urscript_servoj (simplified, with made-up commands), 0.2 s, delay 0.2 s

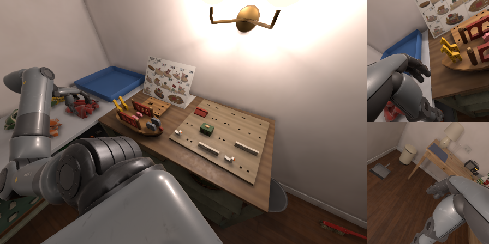R joints 82 120 -67 119 -101 95 -95, 421 -437 341, 0 0 -100, 36 -93 0, 96, tips 17 -13 122, 29 106 123, 6 107 125, -18 107 121. L joints -47 40 83 88 73 -81 -25, 8 795 199, 1 0 -100, -76 -65 -1, 69, tips 16 -4 124, 27 -90 124, 6 -89 125, -13 -40 67. Torso joints 657. Base. Head 52 46. Camera 100 63 614, 43 55 -72, 78 -62 0
right: servoj([1.4277, 2.0878, -1.1620, 2.0780, -1.7692, 1.6599, -1.6496])
right: rq_move(0)
right: set_thumb([0.017, -0.013, 0.122])
right: set_index([0.029, 0.106, 0.123])
right: set_middle([0.006, 0.107, 0.125])
right: set_ring([-0.018, 0.107, 0.121])
left: servoj([-0.8235, 0.7057, 1.4452, 1.5296, 1.2824, -1.4096, -0.4354])
left: rq_move(71)
left: set_thumb([0.016, -0.004, 0.124])
left: set_index([0.027, -0.090, 0.124])
left: set_middle([0.006, -0.089, 0.125])
left: set_ring([-0.013, -0.040, 0.067])
set_torso([0.657])
set_base([0.000, 0.000, 0.0000])
set_head([0.8990, 0.7994])

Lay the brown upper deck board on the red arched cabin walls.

left: servoj([-0.7103, 0.9241, 1.3008, 1.3719, 1.2486, -1.3608, -0.3896])
left: rq_move(70)
left: set_middle([0.006, -0.090, 0.125])
set_base([0.000, 0.000, -0.0004])
